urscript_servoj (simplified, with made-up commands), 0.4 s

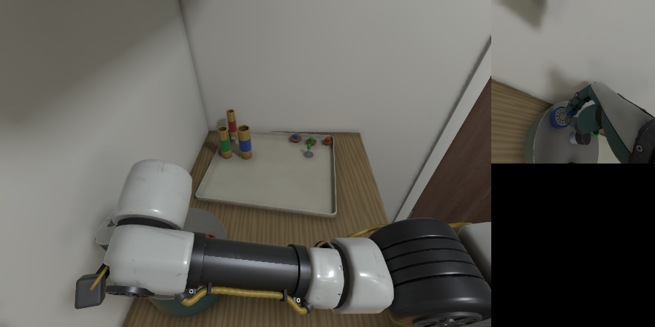R joints 77 12 40 -11 -73 19, 734 -416 928, 0 -5 -100, 87 -50 3, 4, tips 15 36 124, 24 54 125, 7 56 126, -10 43 56, -22 41 51. Torso joints 240. Base. Camera 552 -167 1325, -8 -74 -67, -98 18 -9
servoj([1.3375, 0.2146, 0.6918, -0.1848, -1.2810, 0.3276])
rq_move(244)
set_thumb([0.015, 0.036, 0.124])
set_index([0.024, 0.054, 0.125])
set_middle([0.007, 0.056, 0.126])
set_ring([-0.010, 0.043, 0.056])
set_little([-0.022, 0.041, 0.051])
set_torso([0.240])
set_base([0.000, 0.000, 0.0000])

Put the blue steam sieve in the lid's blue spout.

servoj([1.3187, 0.2158, 0.6894, -0.1819, -1.2612, 0.3334])
rq_move(255)
set_thumb([0.015, 0.048, 0.120])
set_index([0.023, 0.050, 0.123])
set_middle([0.006, 0.048, 0.122])
set_ring([-0.011, 0.043, 0.056])
set_little([-0.021, 0.041, 0.052])
set_base([0.000, 0.000, 0.0002])
